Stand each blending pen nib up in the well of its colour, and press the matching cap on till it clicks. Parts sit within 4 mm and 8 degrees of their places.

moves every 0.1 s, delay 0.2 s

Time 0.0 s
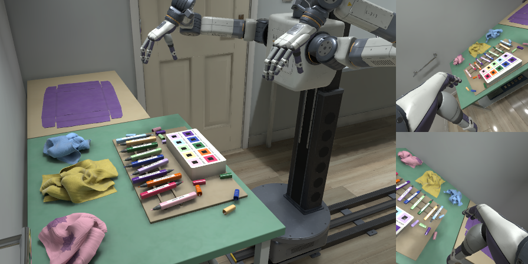C526 R461587582500600500409500459096t515488623i521606624m504606625r487607622l472604602e488570670 L559573497500600500591500541096t515512623i521394624m504394625r487393622l472396602e657556493

hold
Rm500498500
Ri498500500m500481499r500489501l500498501
Ri496500500m500456485r500458494l502476507
Ri495500500m502445462r502437467l506446496
Rm502458456r503449447l507439468
Ri498500500m502482469r502476456l505461455
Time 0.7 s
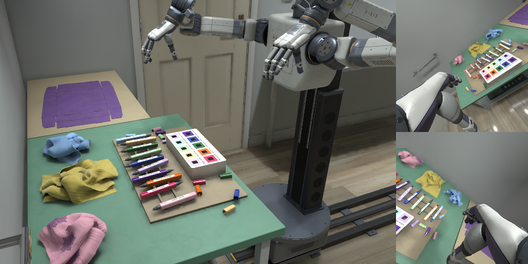C526 R461587582500600500409500459080t515488623i517606624m504562610r488563614l474577609e488570670 L559573497500600500591500541096t515512623i521394624m504394625r487393622l472396602e657556493

Rr501496479l501489465
Rm500499494l500501483
Rm500500495r500500498
Rr500501496l501500497 B500500503
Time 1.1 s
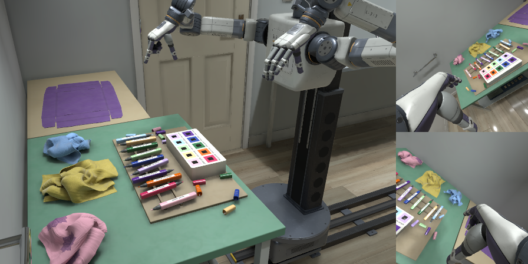C526 R461587582500600500409500459072t515488623i516605624m506544578r490539570l478539563e488570670 L559573497500600500591500541096t515512623i521394624m504394625r487393622l472396602e657556493

B501500512
Rr500500498 B503500525
Rr500500499 B505500538
B506500549
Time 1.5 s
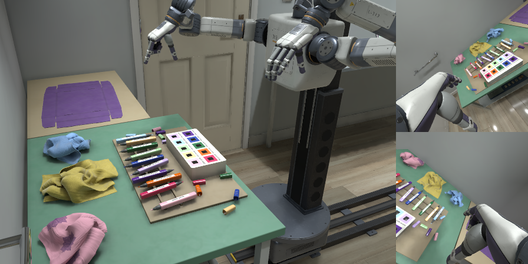C526 R462587577500600500410500456072t515488623i516605624m506544574r490540567l479539560e486570665 L563573496500600500590500544096t515512623i521394624m504394625r487393622l472396602e661556494

B507499559
B507499566
B508499573
B509498577
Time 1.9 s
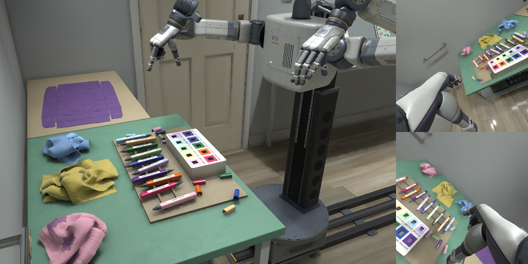C526 R470587552500600500419500442072t515488623i516605624m506544574r490540566l479539560e478570643 L582573488500600500581500558096t515512623i521394624m504394625r487393622l472396602e679556503

B509497579
B509497579
B509497578
B508496574
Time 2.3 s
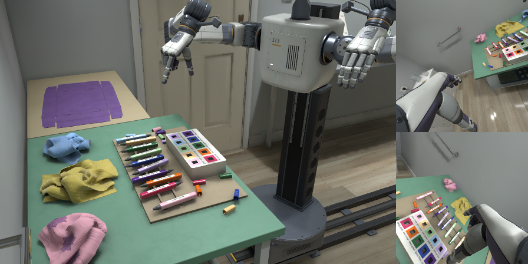C526 R486587521500600500434500425072t515488623i516605624m506544574r490540566l479539560e474570611 L610573484500600500566500575096t515512623i521394624m504394625r487393622l472396602e701557521

B507496568
B506497559
B505497550
B503497539
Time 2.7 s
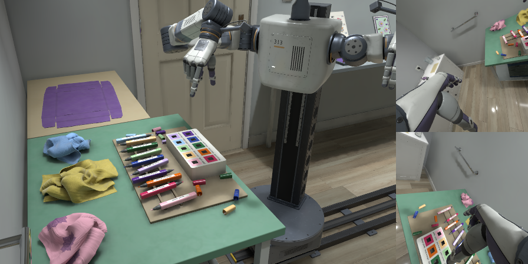C526 R506587497500600500451500413072t515488623i516605624m506544574r490540566l479539560e476570583 L635573486500600500550500587096t515512623i521394624m504394625r487393622l472396602e717557541

B502498527
B501499515
hold
hold
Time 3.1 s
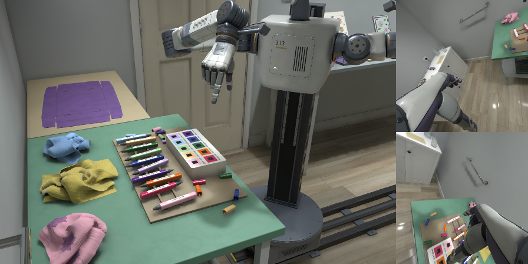C526 R516587489500600500459500409072t515488623i516605624m506544574r490540566l479539560e478570572 L645573489500600500542500591096t515512623i521394624m504394625r487393622l472396602e722556551

hold
hold
hold
R497502501500503497500t500505501i500495501 L490499504502504500500
R494504502500507494500t500512501i500489501 L479499508503508501500
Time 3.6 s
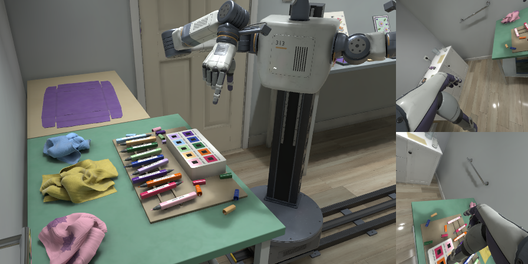C526 R516587489500600500458500409072t515488623i516605624m506544574r490540566l479539560e478570572 L645573489500600500542500591096t515512623i521394624m504394625r487393622l472396602e722556551

R490506503499512490500t500513501i500487501 L466498512505512501500
R489507504499514488500t500513500i500487500 L458498515506514502500
R488507504499515488500t500512500i500487500 L454497516507516502500
R488508504500515488500t500513500i500487500 L454497516507517503500
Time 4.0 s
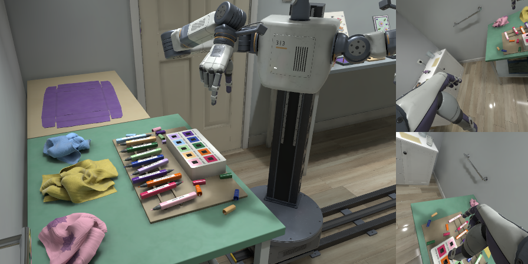C526 R513588490510599499448504415053t515500624i516593625m506544574r490540566l479539560e476573574 L635573493500600505553496585096t515512623i521394624m504394625r487393622l472396602e717544550

R489508504500516487500t500513500i500487500 L455497516507516503500
R489508504500516487500t500511500i500488500 L456498516507515502500
R489508504500516488500t500509500i500490500 L462498514506513502500
R488508504500516488500t500508500i500496500 L471498510505510502500
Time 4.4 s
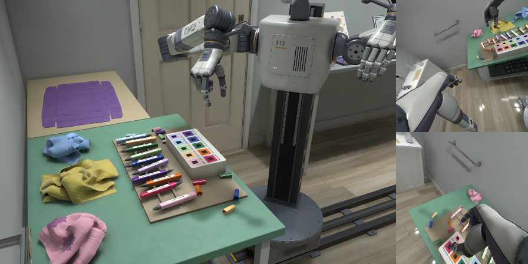C526 R509592491527596494432515428030t515515624i516577625m506544574r490540566l479539560e473577578 L616572500500599515571490570096t515512623i521394624m504394625r487393622l472396602e706531545

R489509505500517488500t500502500i499497500 L484499505503506502500
R490508505500517489500t500503500
R490508505500516489500t500503499i500496499l500500499
R490508505500516489500t501514497i502486497m500500498r500500498l500500498
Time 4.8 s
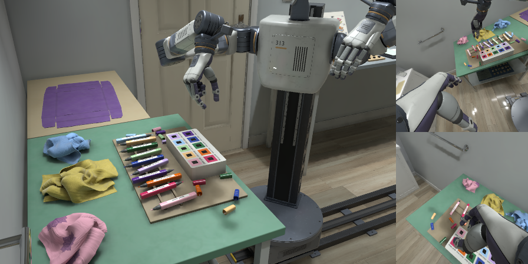C526 R505595493541590486421527446019t515523624i515570625m506544574r490540566l479539560e471581581 L606571504500598521579487559096t515512623i521394624m504394625r487393622l472396602e701527541

R489509505501516489500t500504499i500496499m501500500r500500499l500500499
R489509504501517489500t501511498i501490498m500500498r500501498l500500498
R490509504501517489500t499494502i498508502m500500501r500500501l500500501 L500500500
R491508505501517489500i499507502
